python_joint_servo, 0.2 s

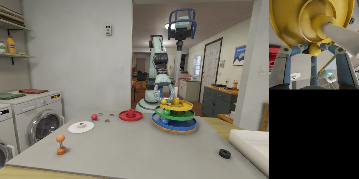R joints -4 -2 117 5 34 -4, 446 43 151, 36 8 -93, 93 4 36, 40, tips 0 -29 146, 24 14 146, -25 14 147. Torso joints 202. Base. Camera 1110 -45 321, -98 -11 -17, -12 99 2
arm.servo_j([-0.062, -0.043, 2.040, 0.090, 0.597, -0.063])
arm.gripper.move(0.040)
arm.move_thumb(0.000, -0.029, 0.146)
arm.move_index(0.024, 0.014, 0.146)
arm.move_middle(-0.025, 0.014, 0.147)
torso.move(0.202)
base.move(0.000, 0.000, 0.000)

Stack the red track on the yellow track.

arm.servo_j([-0.060, -0.045, 2.038, 0.091, 0.602, -0.065])
arm.gripper.move(0.047)
arm.move_thumb(0.000, -0.034, 0.146)
arm.move_index(0.030, 0.017, 0.146)
arm.move_middle(-0.029, 0.017, 0.147)
